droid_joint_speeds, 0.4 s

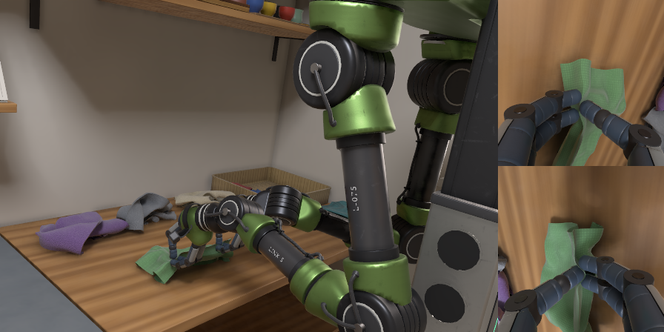R joints -55 -6 114 -56 -65 -124, 442 59 61, 49 0 -87, -87 -5 -49, 0, tips 0 -5 144, 12 6 146, -12 6 146. L joints -7 -29 132 -20 -35 -155, 443 207 62, 49 0 -87, 86 13 49, 0, tips 0 7 143, 12 -8 145, -12 -9 145. Torso joints 588. Base. Camera -289 847 533, 63 -74 -23, -73 -67 13

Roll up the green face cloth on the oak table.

[-0.20, -0.13, -0.02, -0.02, -0.14, 0.21, 1.00, 0.000, 0.000, 0.000, 0.000, 0.000, 0.000, 0.000, 0.000, 0.000, -0.08, -0.23, -0.02, -0.20, 0.08, 0.23, 1.00, 0.000, 0.000, 0.000, 0.000, 0.000, 0.000, 0.000, 0.000, 0.000, 0.000, 0.000, 0.000, 0.000]
